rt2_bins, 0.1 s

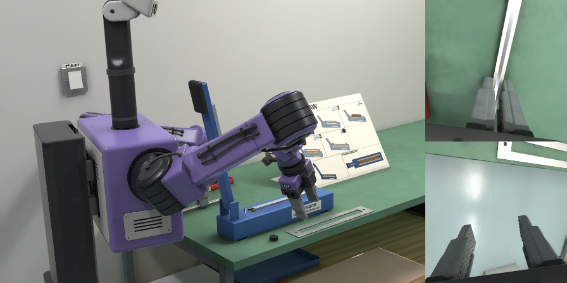R 497 -69 138, 38 16 -91, 78 48 41, 56. L 371 399 21, 0 0 -100, 27 -96 0, 11. Base. Camera -284 -1479 736, 34 91 -25, 93 -36 -5

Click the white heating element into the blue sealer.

0 128 128 128 128 128 128 103 132 124 133 128 125 128 255 128 128 128
